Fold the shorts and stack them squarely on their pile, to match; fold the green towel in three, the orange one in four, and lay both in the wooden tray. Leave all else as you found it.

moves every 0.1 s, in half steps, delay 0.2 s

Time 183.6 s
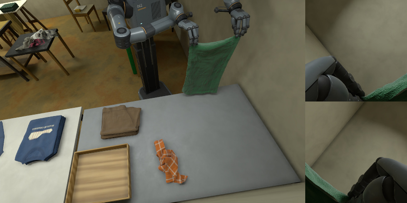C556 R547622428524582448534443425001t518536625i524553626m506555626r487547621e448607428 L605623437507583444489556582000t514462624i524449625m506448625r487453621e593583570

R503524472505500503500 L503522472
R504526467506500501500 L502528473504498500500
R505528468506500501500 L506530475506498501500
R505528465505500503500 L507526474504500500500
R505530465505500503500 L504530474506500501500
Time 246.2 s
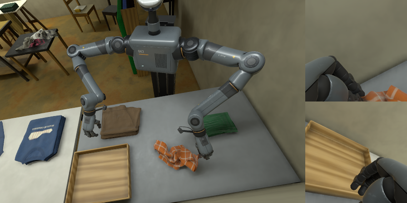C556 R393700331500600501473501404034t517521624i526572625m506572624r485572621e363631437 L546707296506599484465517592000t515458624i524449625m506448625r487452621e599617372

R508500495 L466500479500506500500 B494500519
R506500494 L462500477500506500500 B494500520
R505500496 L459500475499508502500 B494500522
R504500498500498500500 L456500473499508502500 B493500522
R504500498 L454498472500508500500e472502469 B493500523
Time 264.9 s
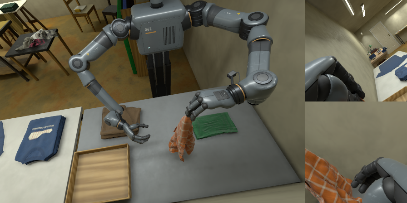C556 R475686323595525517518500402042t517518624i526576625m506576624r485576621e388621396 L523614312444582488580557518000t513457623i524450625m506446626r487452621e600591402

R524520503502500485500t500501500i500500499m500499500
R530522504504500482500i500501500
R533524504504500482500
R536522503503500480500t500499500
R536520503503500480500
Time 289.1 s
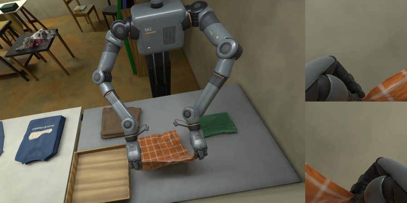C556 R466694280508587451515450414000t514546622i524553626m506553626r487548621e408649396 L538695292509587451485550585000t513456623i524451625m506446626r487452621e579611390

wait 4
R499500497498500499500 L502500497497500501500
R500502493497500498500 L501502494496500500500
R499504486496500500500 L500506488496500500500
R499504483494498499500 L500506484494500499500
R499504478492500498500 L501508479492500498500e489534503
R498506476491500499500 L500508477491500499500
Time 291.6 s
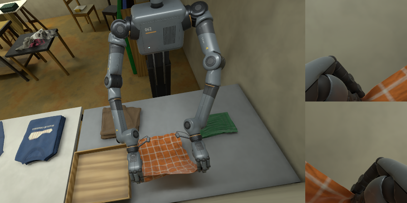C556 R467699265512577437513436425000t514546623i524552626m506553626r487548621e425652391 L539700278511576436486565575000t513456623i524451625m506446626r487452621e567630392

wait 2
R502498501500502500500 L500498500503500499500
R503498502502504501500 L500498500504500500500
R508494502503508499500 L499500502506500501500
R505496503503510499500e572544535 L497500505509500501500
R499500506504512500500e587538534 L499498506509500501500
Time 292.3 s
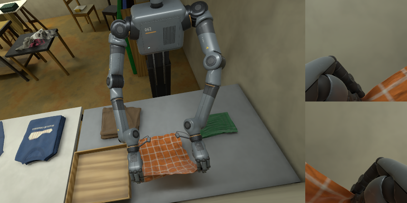C556 R467699265510577437513436424000t514546623i524552626m506553626r487548621e427654392 L539700278511577438486563576000t513456623i524451625m506446626r487452621e567629392

R495502509506512501500 L499498506509500501500
R495502509506512501500 L500498504511500502500
R494500510506514501500e510508511 L496498507512500503500
R495500511506516501500e495506509 L492498509512500503500
R493500515508518502500e493506507 L493498512513500501500
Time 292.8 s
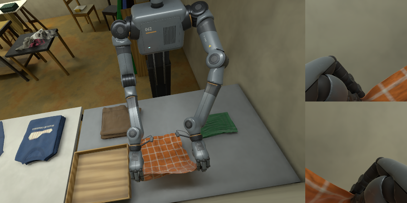C556 R466699266504580440504440420000t514546623i524553626m506553626r487548621e445662399 L539700279510583446485555582000t513456623i524451625m506446626r487452621e569626391

R495498516508518502500e491504506 L492498514515500502500
R491498515511512502500e488502504 L492500516514500504500
R490500517514504499500e485502505 L490502517512500503500
R487504520517500499500e481504507 L486502519513500501500
R482506522519498500500 L482504522513500501500
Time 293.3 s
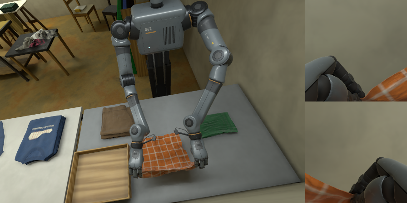C556 R464699270496584446494446416000t514546623i524553626m506553626r487548621e442664401 L537700283508589456484545588000t513456623i524451625m506446626r487452621e573621390

R481506524520496498500 L480508525512500503500
R482508526520498498500 L482508526512498503500
R483510527517498499500 L484510526512498503500
R484508526514496499500 L484510526511500502500
R486508527512494500500 L484510526509500501500
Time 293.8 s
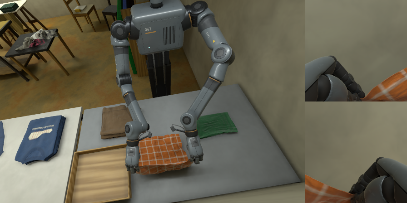C556 R460702278498593463495463407000t514546622i524553626m506553626r487548621e436665404 L532702290506594468483533593000t513456623i524451625m506446626r487452621e574618389

R486510527507492500500 L486510527
R486510527504492500500 L488512528503500499500e503496499
R486510527504492500500 L488512528e501496498
R489512526504492500500 L489510526502500501500
R489514526504492500500 L489514526503500502500
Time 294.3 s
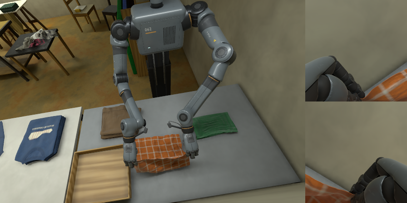C556 R456704285500595470501470405000t514547622i524553626m506553626r487548621e430666408 L528705298506596473483528595000t513455623i524451625m506446626r487452621e575617389

R489512526505492499500 L491514527504500500500
R489512526505492499500 L491514527
R488514528504492500500 L489514526502500501500
R491514527504494500500 L491516527502500501500
R492516525502494501500 L493516526
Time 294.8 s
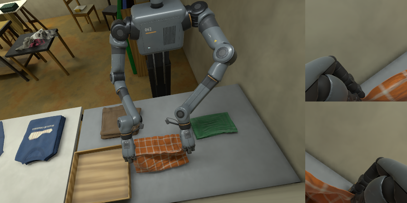C556 R453708292503597474509474404000t514547622i524553626m506554626r487548621e423667413 L525709305505597475483525595000t513455623i524451625m506446626r487452621e576618390

R494516525 L494518525e499506502
R493518526498496499500 L493518526498500499500e497506501
R493518526498496499500 L492518525
R492520525498496499500 L492520525498500499500
R493520524498496499500 L493520524
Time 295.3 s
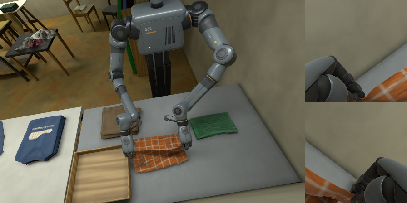C556 R451713299504597475513475404000t514547622i524553626m506554626r487548621e419668419 L523714312505597475483526595000t513455623i524451625m506446626r487452621e577620391

R494522525498496499500 L494522525
R494522525 L495522523498500499500
R495522523497498501500 L495522523497500501500
R496522521497496501500 L497522524497500501500
R495522523497498501500 L498522522497500498500e495514504
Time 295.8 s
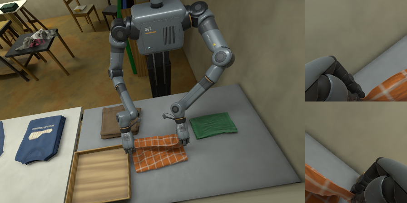C556 R449718306505596473516473405000t514547622i524552626m506554627r487548621e417669426 L521720319505596473483527595000t513455623i524451625m506446626r487452621e577624392

R495522523496500500500 L496526521497500498500e491516504
R495524523496500500500 L496524521496500500500e492518505
R496524521497500498500 L496524521496500500500
R496524521496500500500 L496526521496500500500
R499524521494500499500 L496526521496500500500
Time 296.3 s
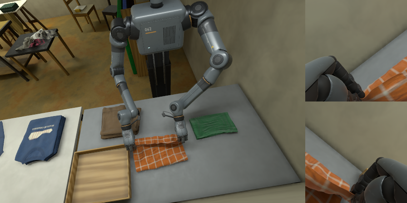C556 R448725312505595470517470406000t514547622i524552626m506554627r487548621e418670433 L520726325506595470484531594000t513455623i524451625m506446626r487452621e576629394

R499526521 L496526521496500500500
R497526520496500500500 L497524520496500500500
R495526520496500500500 L497524520497500498500
R497524520496500500500 L497526520497500498500
R497520517496500500500 L497524517496500500500
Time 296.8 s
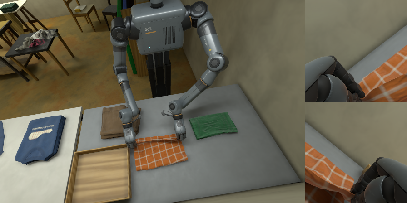C556 R447732317506594466517465408000t514547622i524552625m506554627r487548621e422672439 L520733330506594466484535592000t513456623i524451625m506446626r487452621e574635397

R498518515 L498518515e489512503
R498514511498500499500 L498514511498500499500
R499510506498500499500 L499510506498500499500
R500506504 L500506504
hold
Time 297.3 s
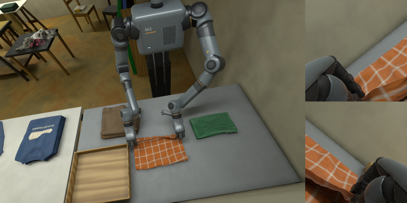C556 R446737321507593463516463409000t514547622i524552625m506554627r487548621e426673443 L519738334507593463484537591000t513456623i524451625m506446626r487452621e571639398

hold
hold
R499500502498500499500 L502500501498500499500
R498502503 L502502501e505512510
R499504506496502500500 L502506504497502501500e508516514
R499506509496504500500 L504506505496504500500e506514513
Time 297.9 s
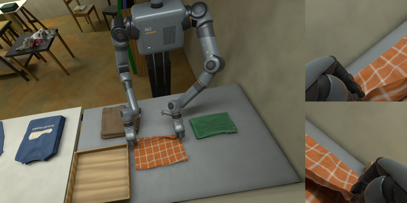C556 R446737321507593463516462409000t514547622i524552625m506554627r487548621e427673444 L519738334507593463484538591000t513456623i524451625m506446626r487452621e571640399

R502508513494504499500 L504508505494504499500
R499508513493504500500 L503510507493504500500
R496510514493506500500 L503510507493506500500
R498510515492506498500 L504508505494506499500e504516512
R498510515492504498500 L503510507494504499500e506520518
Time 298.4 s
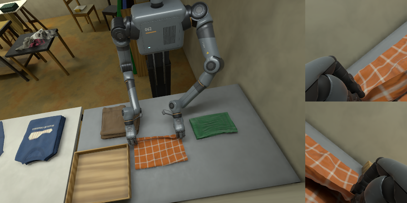C556 R446739324506591459514458410000t514546622i524552625m506554627r487548621e433674447 L520740335506591459487541590000t513456623i524451625m506446626r487452621e572644402

R499510513493504500500 L505510508491504499500e501520517
R499510513493504500500 L503508507491504499500
R498510511494504499500 L504508505494502499500
R498508508496502500500 L502508504496502500500
R500504504
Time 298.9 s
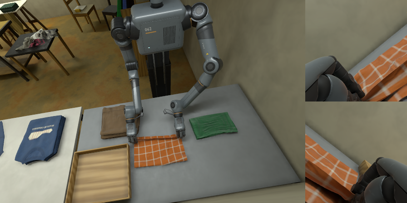C556 R445742328505588452509452413000t514546622i524552625m506554626r487548621e443674451 L520743336505588452491548587000t513456623i524451625m506446626r487452621e573648406

hold
hold
hold
R499494497 L502496497
R501488494503500499500 L501490494504500500500
R504482490507500500500 L502482489507500500500
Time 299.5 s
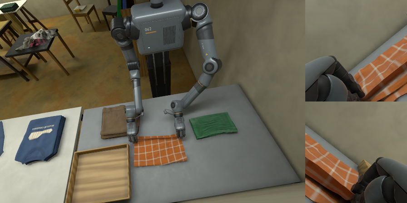C556 R445743329504587450509450414000t514546622i524552625m506554626r487548621e445674451 L521744337504587450492550586000t513456623i524451624m506446626r487452621e572649406

R504476486509500501500 L501476487509500501500
R503470483512500500500 L500470484511498502500
R504466482513498501500 L503468480513498501500
R505466480513498501500e462500486 L502466478513500501500
R505468480512500500500e471500482 L503466476511500502500
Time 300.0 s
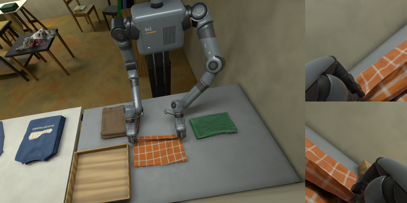C556 R446738326504590456508456411000t514546622i524552626m506554626r487548621e440674451 L521738334504590456491544589000t513456623i524451625m506446626r487452621e576644404

R505468480509502501500e469498481 L504466474509500501500
R504466479506502501500e466496479 L504468474506502501500
R504468479504502500500e472496476 L506468475506502501500
R504470479505502499500e481496477 L504468474504502500500
R505470477507502500500 L505470473504502500500
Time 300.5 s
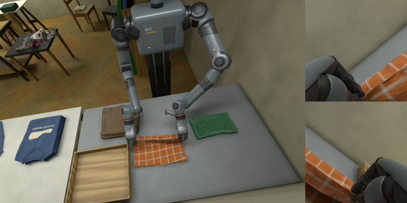C556 R447729321503594465509465407000t514546622i524552626m506554627r487548621e430674446 L522730328503594465491535593000t513455623i524451625m506446626r487452621e580636400

R505470477506502501500 L506470471506502501500e504470486
R505470477506502501500 L506470471507502500500
R505472477506502501500 L506472471507502500500
R506472475 L503472472
R504474474 L504472470
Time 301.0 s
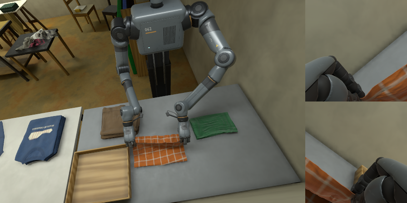C556 R448721315503595470507469405000t514546622i524553626m506554627r487548621e427673439 L523722321502595470493530595000t513455623i524451625m506445627r487452621e582628397

R504474474500502500500 L504474470500502500500
R504474474 L506474471e500482493
R505474473500502500500 L507474469497502501500e498480492
R506474471 L507474469
R506478471 L505476468
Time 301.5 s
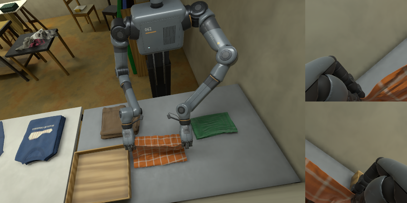C556 R450714308502596472506472404000t514546622i524553626m506554627r487548621e427672432 L525714312502596472494528596000t513455623i524451625m506445627r487452621e582623395

R505480473497502501500 L506478466500502500500
R504480470 L506480466
R507482469 L506482466497502501500
R507484469497502501500 L506484466496502500500
R506488466493502500500 L506488466494500499500e487500494
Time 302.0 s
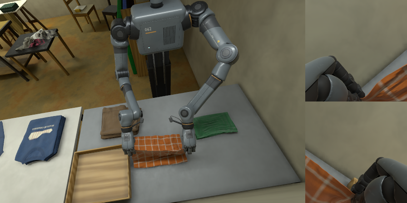C556 R451707300502595470505470405000t514546622i524553626m506554627r487548621e428671424 L527708303501596471496529596000t513455623i524451625m506445627r487452621e581620393

R506490466491502499500 L507488465491500499500e484502492
R506490466493502500500 L507490465491500499500
R507490469494500499500 L507492469493500500500
R506494475494500499500 L508494475496500500500
R504496482 L504496482496502500500
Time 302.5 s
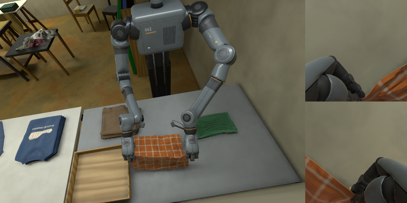C556 R453704290501594466503466406000t514546622i524553626m506554627r487548621e432670417 L528705293502594465496535594000t513455623i524451625m506445627r487452621e577621391

R503498488497500501500 L504496486
R501496494
L501498498
hold
hold
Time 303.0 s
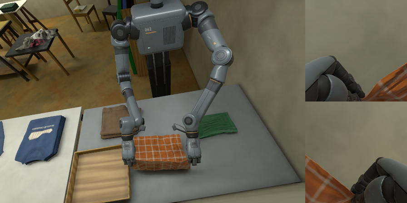C556 R454703285502593462503462407000t514546622i524553626m506554627r487548621e433669413 L530704288501593463497537593000t513455623i524451624m506445627r487452621e575623391

hold
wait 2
R500502504 L500500504
R499502509 L498502511
R498502515503502499500 L498502515502500501500
R497502520504500500500 L498504518
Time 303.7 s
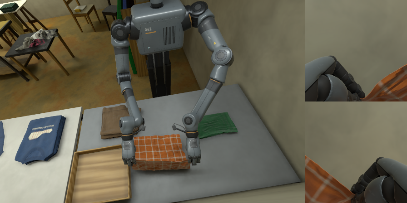C556 R454703286502593462503462407000t514546622i524553626m506554627r487548621e433669414 L529704289501593463497537593000t513455623i524451624m506445627r487452621e575623391

R498506522504500500500 L497506524504500500500
R498508527504500500500 L497508528505498499500
R498508529504500500500 L497508528505498499500e509490501
R497510528504500500500 L497510528504500500500e509490501
R498510527504500500500 L497510528504500500500
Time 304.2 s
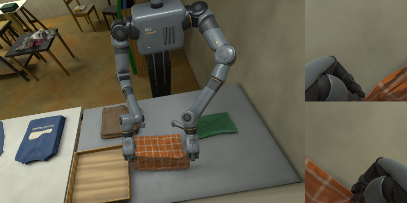C556 R454705292502594466503466406000t514546622i524553626m506554627r487548621e432670418 L529706295502594466496534594000t513455623i524451625m506445627r487452621e578622392

R498512527506500501500 L497510528504500500500
R497512524506500501500 L498512527504500500500
R497512524504500500500 L496512526504498500500
R497514524503498499500 L496514526
R497516524 L496516526
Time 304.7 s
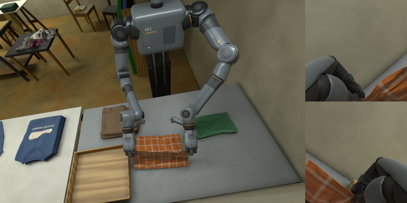C556 R453708299501595470504470405000t514546622i524553626m506554627r487548621e430672423 L528709303501595470496530595000t513455623i524451625m506445627r487452621e581620393

R497516524 L496518526502500501500
R499516525 L497516524
R498518522503500499500 L499518525e502504501
R498520522 L499520525501498498500
R496520521 L495520523
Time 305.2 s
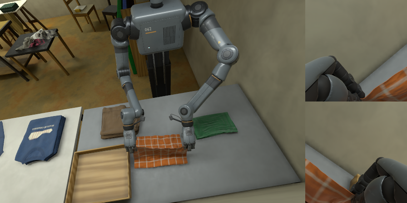C556 R452712306501596471505471404000t514546622i524552626m506554627r487548621e429673430 L527713310501596471495529596000t513455623i524451625m506445627r487452621e583623395

R496520521500498500500 L495522523
R497520520 L498522522502500501500
R497520520 L498520522
R499522521 L498522522500498500500
R497522520497500501500 L498522522498498499500
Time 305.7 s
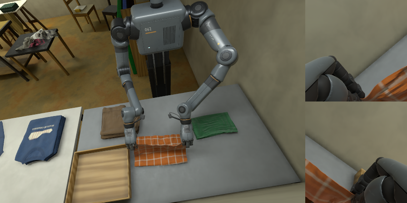C556 R451718312502596472506472404000t514546622i524552626m506554627r487548621e429673435 L526719316501596472494528596000t513455623i524451625m506445627r487452621e583625396

R497522520e497500520 L497522520496500500500
R497522520496498500500e488498516 L497524520496500500500
R497524517496498500500e486498515 L497524520496498500500
R498526518496498500500e495500516 L496526521
R498524518e504502516 L497526520496500500500
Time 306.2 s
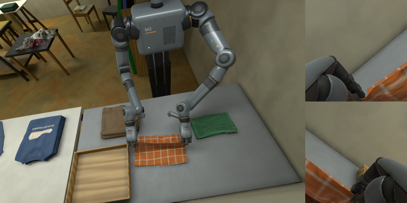C556 R451724317502595469506469405000t514546622i524552626m506554627r487548621e429674440 L526725322502595469493531595000t513455623i524451625m506445627r487452621e583630398

R498524518496500500500e502500515 L499526521
R498524515496500500500e499498513 L499524521496498500500
R498526515496498500500e506500513 L497524520496498500500
R498524515 L496524518497498498500
R499524513496498500500 L498524518497498498500
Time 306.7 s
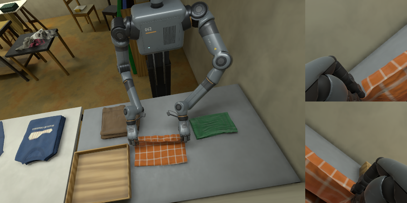C556 R450731321503594466507466406000t514546622i524552626m506554627r487548621e428673444 L525732327502594466492534594000t513455623i524451625m506445627r487452621e582636401

R500520512 L500522516
R499516509 L500518512497500501500e490510501
R500514507498500499500 L499514509497498501500
R500510504 L499508506
L500506504
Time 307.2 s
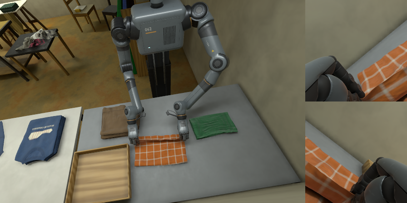C556 R450736324503593464508463407000t514546622i524552626m506554627r487548621e432674447 L524737331503593463491537593000t513455623i524451625m506445626r487452621e579641403

R499502502
hold
hold
hold
hold
hold
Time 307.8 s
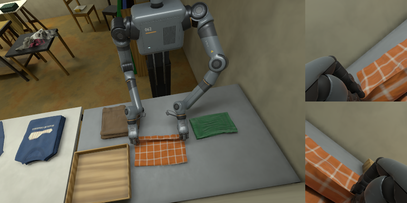C556 R450738325504593463508463408000t514546622i524552626m506554627r487548621e434674448 L524738332504593463490537592000t513455623i524451625m506445626r487452621e578642403

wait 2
R500500500497498501500 L499500502498500499500
R501502503 L498502503
R499506506 L499506506
R496506507498500499500 L499508509497500501500
R495508509497498501500 L498508511
R495510511496498500500 L497510512497500498500
